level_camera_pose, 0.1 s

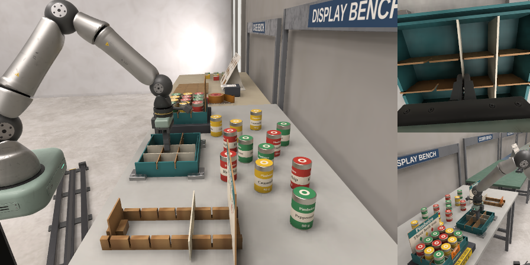R -134 397 886, 0 100 0, -5 0 -100, 2. Base. Camera 449, -2 36 93, 100 5 0
R466599472500600500495500400002 B500500500

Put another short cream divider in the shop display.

R466601472500600500495500400000
